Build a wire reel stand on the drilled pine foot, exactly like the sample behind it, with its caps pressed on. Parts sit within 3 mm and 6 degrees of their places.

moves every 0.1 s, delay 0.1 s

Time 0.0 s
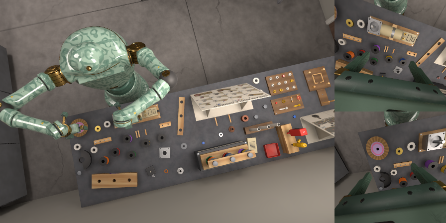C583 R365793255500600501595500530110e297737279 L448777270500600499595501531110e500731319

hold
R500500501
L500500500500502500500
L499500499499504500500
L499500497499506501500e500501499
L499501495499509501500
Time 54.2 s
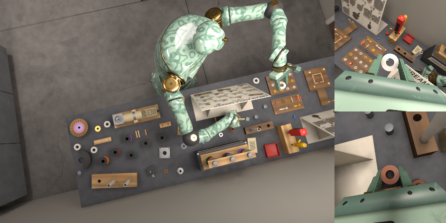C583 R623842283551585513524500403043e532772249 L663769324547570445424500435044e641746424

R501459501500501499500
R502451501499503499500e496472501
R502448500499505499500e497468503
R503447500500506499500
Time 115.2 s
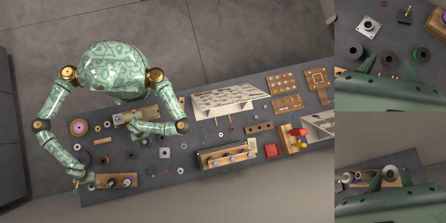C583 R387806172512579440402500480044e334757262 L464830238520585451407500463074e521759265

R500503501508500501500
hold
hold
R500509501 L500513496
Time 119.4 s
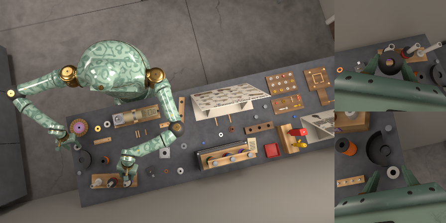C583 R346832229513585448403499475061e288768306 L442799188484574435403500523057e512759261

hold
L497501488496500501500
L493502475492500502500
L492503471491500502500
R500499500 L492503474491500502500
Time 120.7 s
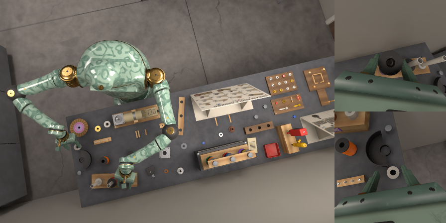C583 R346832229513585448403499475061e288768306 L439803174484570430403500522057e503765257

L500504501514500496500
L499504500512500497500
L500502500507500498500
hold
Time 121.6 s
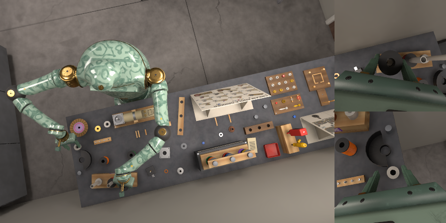C583 R346832229513585449403499475061e288768306 L438806174488585448403501523057e494763255

R499529497 L501528502500500501500
R499528499 L500521501
R500521501e502502494 L500511501
R500512501e502500495 L501504501
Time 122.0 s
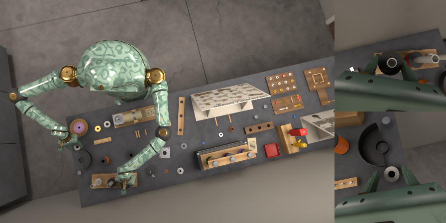C583 R345843228513585449403500475061e289771304 L439816174488585448403500523057e495768255

R500504500
hold
hold
R500499501500500500460
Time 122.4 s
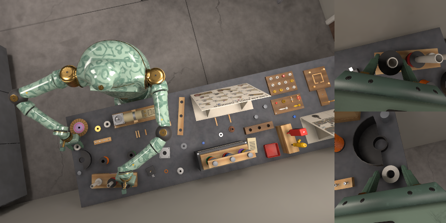C583 R345846228513585449403500475061e290771302 L439817174488585448403500523057e495768255

R500500501500500500460
R500500500500500500460
R500500500500501500490
R500500500500501500490
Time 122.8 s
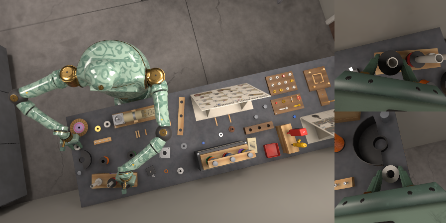C583 R345846228513585449403500475043e290771302 L439817174488585448403500523057e495768255

R501500501500500500490
hold
hold
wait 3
R500491500 L500500501500500500517
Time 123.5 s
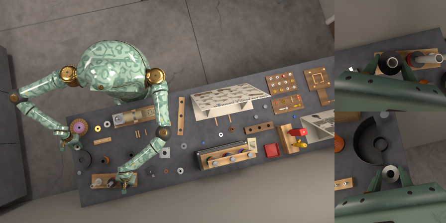C583 R345846228513585448403500476043e290771302 L439817174488585448403500523057e495768255

R500482500 L500498502
R500474501 L502491506
R502470500 L504483512
R512467493499500500500 L506473521
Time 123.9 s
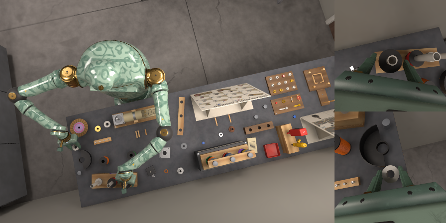C583 R345838228513585448403500476043e289769304 L439815176488585448403500523074e496767255

R524468484498500500500 L507469528
R533473478498500500500 L505485527501501500500
R537478475497501500500 L502507525501503500500
R539481473497501500500 L500521528501505500500e518504505
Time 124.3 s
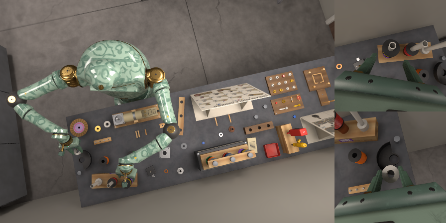C583 R357825221513583446403500476043e293764296 L441806187487584448403500524074e505761258

R540481473496500499500e527484465 L500526533501505500500
R539481475496500499500 L500526536500505500500
R538481475497501499500 L500527537500506499500
R539481474497501499500 L500528537501506499500
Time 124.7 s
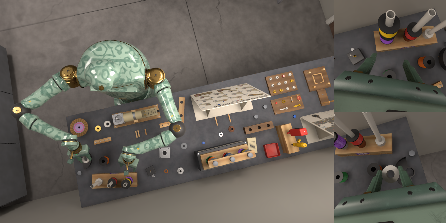C583 R374817209513581442403500477043e306757281 L441817201483584449405500531074e513764260

R539481474496500499500 L500527535501505500500
R539481474496500499500 L499522530501505500500
R539481474496501499500 L499517524501504500500
R538481474 L500510514
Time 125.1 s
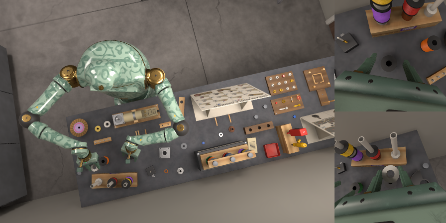C583 R391809197514578439402500478043e321753269 L440828215480585451408500539074e518770263

R537482475497500499500 L501504506
R532484479496500499500 L500501502
R524488484e528495491
R515492489498500500500
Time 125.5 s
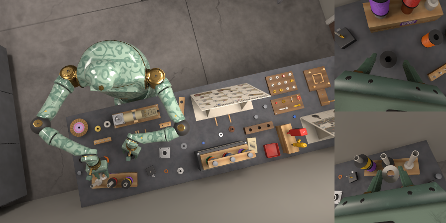C583 R407802187514575436402500479043e337751262 L440830217479585451408500539074e520771263

R508495494
R503498498
hold
L500499501
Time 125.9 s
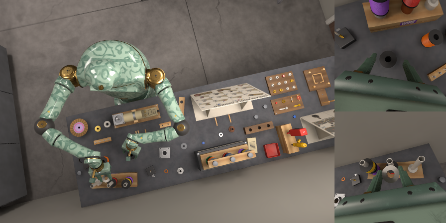C583 R410801185514574435402500479043e343750261 L440830217479585452408500539074e519771263

R500499501
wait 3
R502501490496501499500
R504503480492501498500
R504504477491500498500
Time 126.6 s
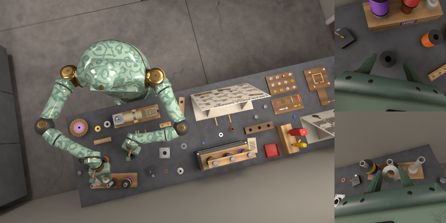C583 R410801183514573433402500479043e344751260 L440830218479585451408500539074e519771263

R504503479491500498500
R502503487494500498500
R501504495497500499500
R501503498
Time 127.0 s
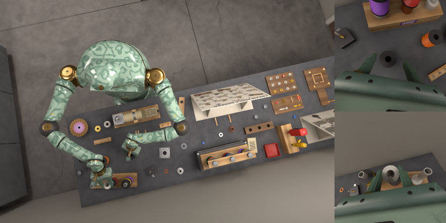C583 R412803174516565425402500480043e346756258 L440830217479585452408500539074e519771263

R501502498500500500500
R500502498505500501500
R500503499511500502500
R501503500514500503500
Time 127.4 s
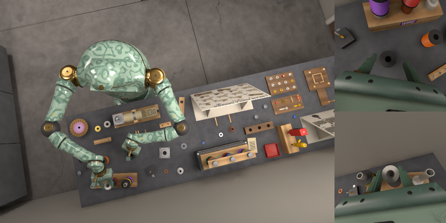C583 R412805173515566427402500480043e348757258 L440830217479585451408500539074e519771263

R501503501514500503500
R500504501514500503500
R500505500512500502500
R501503500507500501500
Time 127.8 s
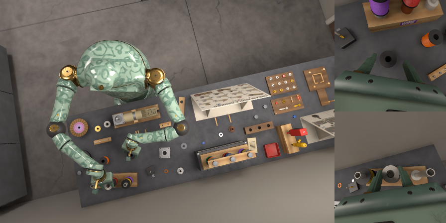C583 R412807173512581443402500480043e356757257 L440830217479585451408500539074e519771263

hold
hold
R499499501
R499503501 L500502500
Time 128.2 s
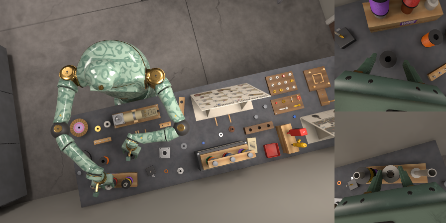C583 R413808173511585448402500480043e359758256 L440830217479585451408500539074e519771263

R500519501 L499513496
R500535501 L497525492499501500500
R500535501500499500500e499514498 L498529493
R500525501 L499526498
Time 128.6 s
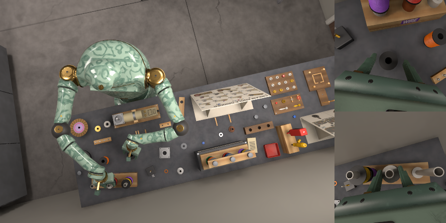C583 R412816173511585448402500480043e358763256 L439836216479585451408500540074e518775263

R501511502 L500517501500500501500
R500503501 L500508501
L500503501
hold
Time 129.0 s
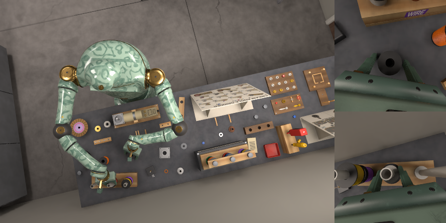C583 R412822173511584448402500479043e358765255 L439844215479585451408500540074e517780263

hold
L500500500500500500460
L500499500500500500460
L500499500500500500460
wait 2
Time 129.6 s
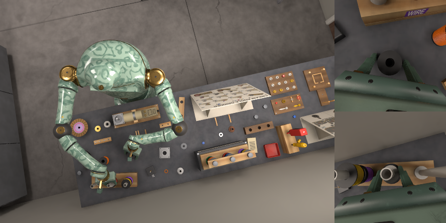C583 R412822173511585448402500479043e358765255 L439844215479585451408500540074e517780263

L499500501500500500490
L500500501500500500490
L500500500500500500490
L500500500
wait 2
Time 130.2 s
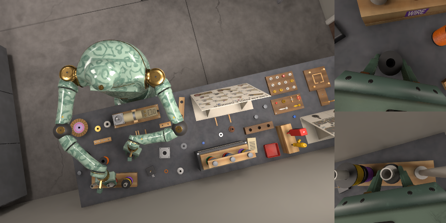C583 R412822173511585448402500479043e358765255 L439844215479585451408500540056e517780263

hold
R500500500500500500518 L500491500
R500499502 L501480500
R498494508 L504466500
R496486517 L509455501
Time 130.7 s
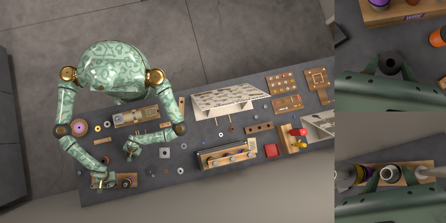C583 R412823174511585448402500479061e358765255 L440839215479585451408500540056e518778263

R494477527 L520454501
R494473533 L528461500
R496482523 L521477500
L508492500
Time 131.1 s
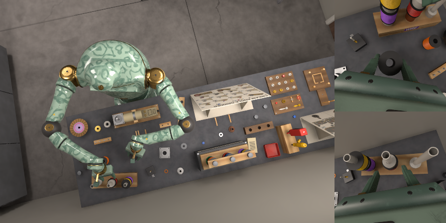C583 R410813185512584447402500479061e348757258 L449821215478584451408500540056e526768267

R499500500
hold
hold
L500498501
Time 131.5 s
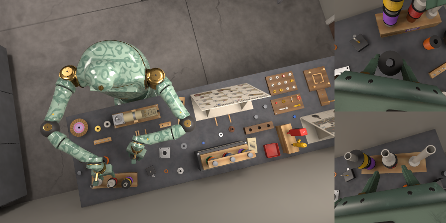C583 R410813185512585448402500479061e347756258 L449821215479585451408500540056e527767268

R500498501 L500498500
R500498501
hold
hold
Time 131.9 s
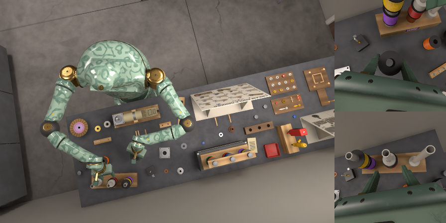C583 R410812186512585448402500479061e347755258 L449821215479585451408500540056e527767268

hold
B500499500
B497495504
B492487510
B487478518
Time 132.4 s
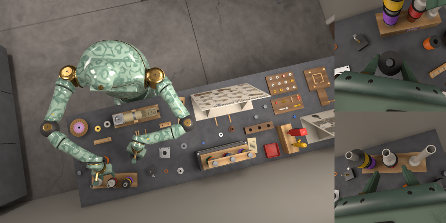C583 R410813186512585448402500478061e346755258 L449821216479585451408500539056e527767269

B483470525
B479464530
B477459534
B475456536
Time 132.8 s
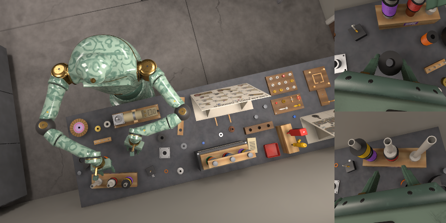C583 R409812194516585449404500470061e341755260 L446821226483585450405500531056e520767284

B475455537
R500499501 B475456536
B477460533
B480466529
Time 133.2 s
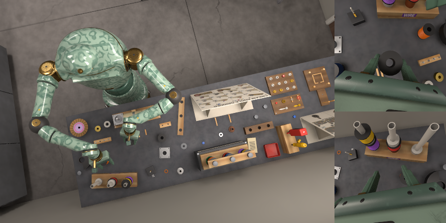C583 R408812204522585451408500460061e333755263 L440821241489585448402500521056e508767306

B484473523
B489481516
B494490508
hold
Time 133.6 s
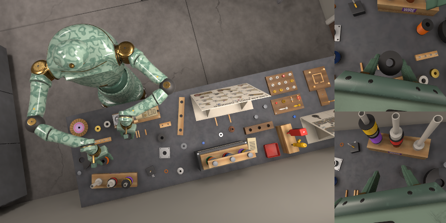C583 R406812210525584453411500454061e327755264 L437820248492585447401500515056e499767319

hold
hold
hold
R497503514500494500500
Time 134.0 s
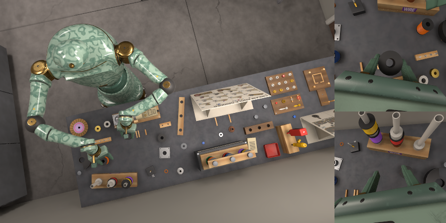C583 R407812210525585453411500454061e327755264 L437821248492585447401500515056e498767320

R495508528500487500500
R493513539500482500500
R491515547500478500500
R490517552500476501500
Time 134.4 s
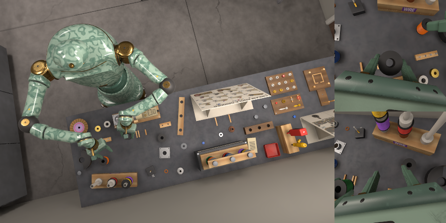C583 R404816223534584459422500437061e318757263 L437821248492585447401500515056e499767320

R490517553500476501500e471509503
R491517552500476500500e474509504
R490518553501476500500
R489518553501476501500
